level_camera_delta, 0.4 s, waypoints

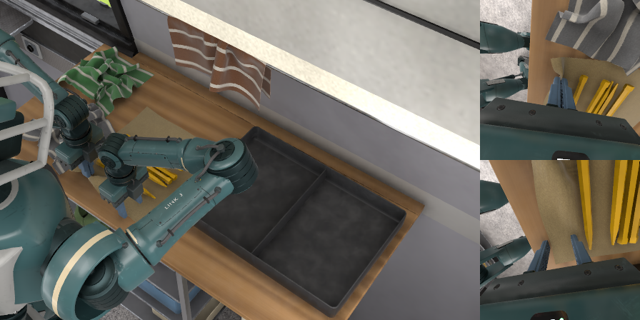R -258 1275 899, 1 100 3, 61 -3 79, 42. L -369 1258 990, 0 100 1, 60 -1 80, 2. Base. Camera 1290, 0 78 63, 100 0 0

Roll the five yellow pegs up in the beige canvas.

R500506500 L500500500499500499498 B500500500
